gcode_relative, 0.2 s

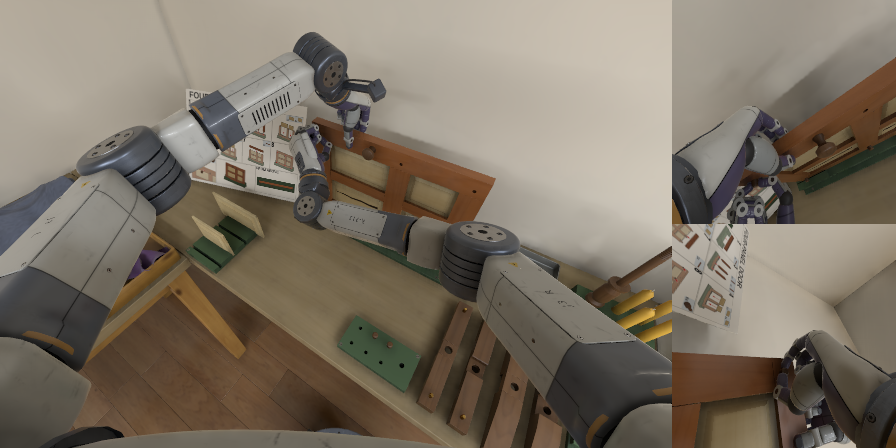R 747 87 299, 91 -42 5, 34 80 50, 2, tips 18 33 107, 19 56 109, 7 44 64, -9 41 57, -21 40 52. L 713 4 309, 0 0 -100, -87 50 0, 19, tips 13 -30 126, 21 -64 128, 2 -63 128, -10 -40 66, -22 -39 59. Base. Head 4 50. Camera 127 5 697, 64 5 -77, 7 -100 0

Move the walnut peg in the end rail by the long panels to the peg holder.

T1 G91 G1 X-2.1 Y0.9 Z0.0 A0.0 B0.0 C0.0 S0.0
T1 M100 (middle) 0.0 1.0 -1.5
T1 M100 (ring) -0.9 0.7 -0.7
T2 G91 G1 X0.0 Y0.0 Z0.0 A0.0 B0.0 C0.0 S3.9
